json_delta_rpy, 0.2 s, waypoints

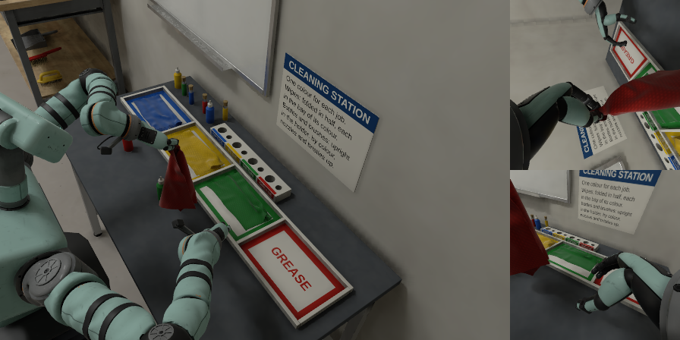R 459 -190 176, -1 58 -81, 100 3 1, 53, tips 12 7 105, 18 71 106, 4 72 106. L 466 9 351, 68 35 -64, -45 89 0, 0, tips 13 -40 103, 18 -44 106, 3 -38 102. Base. Camera 104 -780 1066, 47 56 -68, 80 -59 7

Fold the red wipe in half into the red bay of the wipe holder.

{"right": {"position": {"x": 1.9, "y": 10.7, "z": -2.6}, "rotation": {"roll": -0.6, "pitch": 0.0, "yaw": 1.2}, "grip": 0.66, "thumb": {"thumb_x": 0.0, "thumb_y": -0.2, "thumb_z": 0.0}, "index": {"index_x": 0.0, "index_y": 0.2, "index_z": 0.0}, "middle": {"middle_x": 0.0, "middle_y": 0.2, "middle_z": 0.0}}, "left": {"position": {"x": 0.1, "y": -1.0, "z": -0.2}, "rotation": {"roll": 0.0, "pitch": -0.6, "yaw": -6.5}, "thumb": {"thumb_x": 5.3, "thumb_y": -31.0, "thumb_z": -20.8}, "index": {"index_x": -3.4, "index_y": 26.0, "index_z": -14.7}, "middle": {"middle_x": 1.2, "middle_y": 6.8, "middle_z": -4.0}}}
